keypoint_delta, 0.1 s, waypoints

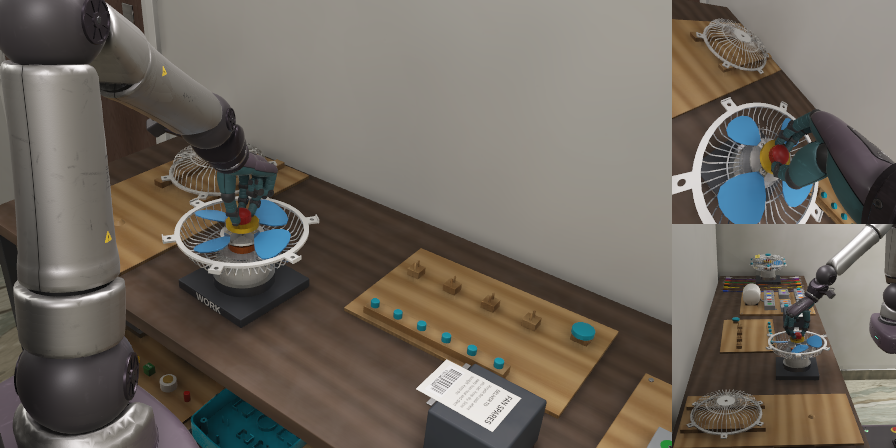R -137 597 1017, -1 100 0, 39 0 92, 21, tips 15 28 124, 24 64 126, 6 64 125, -10 42 56, -22 41 51. Base. Camera 751, 2 52 86, 100 -3 0

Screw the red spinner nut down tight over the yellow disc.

R499499501495501522508500474t505523492i498487496m500492497r500500500l500500500 B500500500
